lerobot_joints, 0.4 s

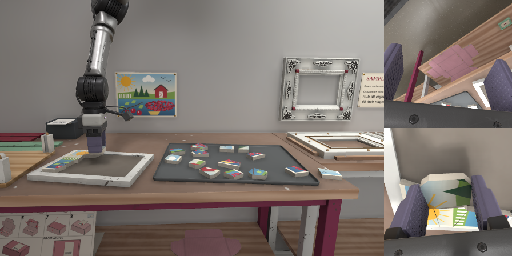R joints 6 67 -71 97 39 -39 85, 202 -441 65, 0 0 -100, 59 81 0, 51. L joints 48 -2 -61 69 40 -96 56, 525 -64 276, 0 0 -100, 0 -100 0, 94. Torso joints 678. Base. Camera 530 309 292, -68 -70 -21, -71 70 1
{"right_j1.pos": 5.6, "right_j2.pos": 67.4, "right_j3.pos": -70.8, "right_j4.pos": 97.3, "right_j5.pos": 39.4, "right_j6.pos": -38.5, "right_j7.pos": 85.5, "right_grip.pos": 54, "left_j1.pos": 47.9, "left_j2.pos": -1.6, "left_j3.pos": -61.1, "left_j4.pos": 68.9, "left_j5.pos": 40.0, "left_j6.pos": -96.3, "left_j7.pos": 56.3, "left_grip.pos": 100, "t1.pos": 678.2, "forward.pos": 0.0, "left.pos": 0.0, "turn_left.pos": 0.0}

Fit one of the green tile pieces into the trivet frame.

{"right_j1.pos": 7.7, "right_j2.pos": 65.8, "right_j3.pos": -70.1, "right_j4.pos": 90.9, "right_j5.pos": 45.5, "right_j6.pos": -36.9, "right_j7.pos": 82.6, "right_grip.pos": 52, "left_j1.pos": 47.9, "left_j2.pos": -1.7, "left_j3.pos": -61.1, "left_j4.pos": 68.9, "left_j5.pos": 40.1, "left_j6.pos": -96.3, "left_j7.pos": 56.3, "left_grip.pos": 100, "t1.pos": 678.3, "forward.pos": 0.1, "left.pos": 0.0, "turn_left.pos": 0.0}
